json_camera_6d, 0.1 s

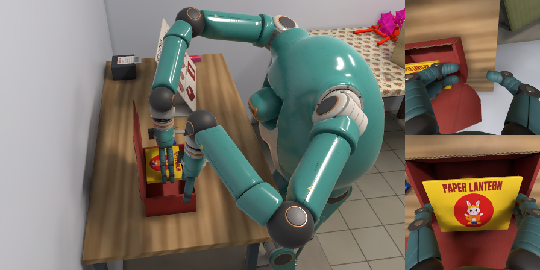R -116 85 1187, -1 78 62, 15 62 -77, 126, tips 0 -79 143, 12 82 142, -12 82 142. L -43 148 1031, -17 73 66, -5 66 -75, 45, tips 0 32 129, 12 -30 131, -12 -31 130. Base. Camera 915, 0 -78 -62
{"right": {"position": [-0.116, 0.085, 1.187], "rotation": [0.988, -0.087, 0.126, 0.153, 0.619, -0.770], "gripper": 0.126, "thumb": [0.000, -0.079, 0.143], "index": [0.012, 0.082, 0.142], "middle": [-0.012, 0.082, 0.142]}, "left": {"position": [-0.043, 0.148, 1.031], "rotation": [0.984, 0.160, 0.079, -0.047, 0.659, -0.751], "gripper": 0.045, "thumb": [0.000, 0.032, 0.129], "index": [0.012, -0.030, 0.131], "middle": [-0.012, -0.031, 0.130]}, "base": [0.000, 0.000, 0.000]}

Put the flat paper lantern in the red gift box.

{"right": {"position": [-0.116, 0.097, 1.195], "rotation": [0.988, -0.087, 0.126, 0.152, 0.619, -0.771], "gripper": 0.126, "thumb": [0.000, -0.068, 0.147], "index": [0.012, 0.073, 0.145], "middle": [-0.012, 0.072, 0.146]}, "left": {"position": [-0.043, 0.148, 1.031], "rotation": [0.984, 0.160, 0.079, -0.047, 0.659, -0.751], "gripper": 0.045, "thumb": [0.000, 0.032, 0.129], "index": [0.012, -0.030, 0.131], "middle": [-0.012, -0.031, 0.130]}, "base": [0.000, 0.000, 0.000]}
